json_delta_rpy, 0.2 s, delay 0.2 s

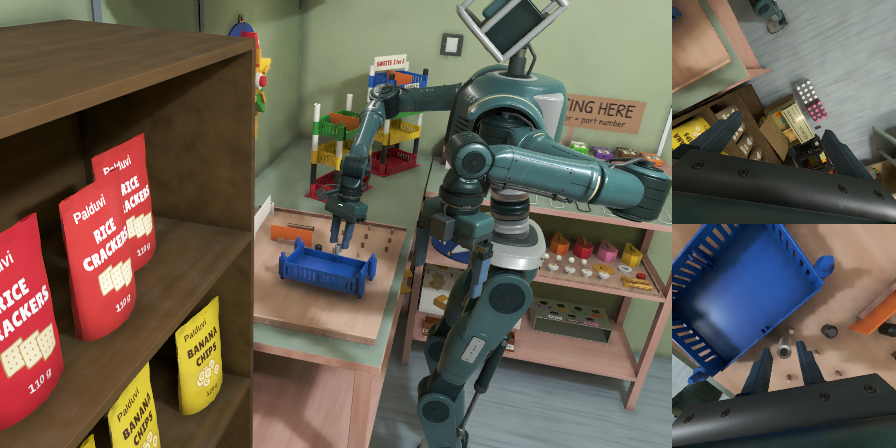R 400 75 893, 9 13 -99, 83 -56 0, 34. L 121 558 1114, 1 0 -100, -80 61 -1, 110. Base. Camera 143 1417 1580, 18 -89 -42, -97 -23 7

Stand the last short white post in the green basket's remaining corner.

{"right": {"position": {"x": 0.4, "y": 0.5, "z": -5.6}}}
